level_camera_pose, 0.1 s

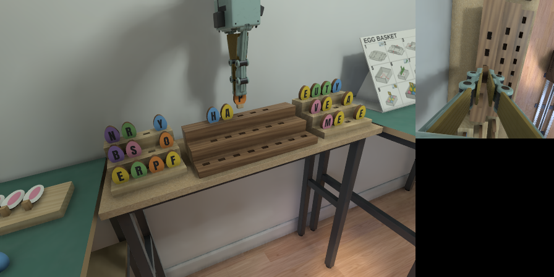R 80 157 647, -1 100 -1, 32 0 -95, 10. Base. Camera 1144, -5 44 89, 99 11 0
R520539412499600499532500405010 B500500500

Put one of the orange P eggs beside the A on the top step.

R520543412500600500532500405000
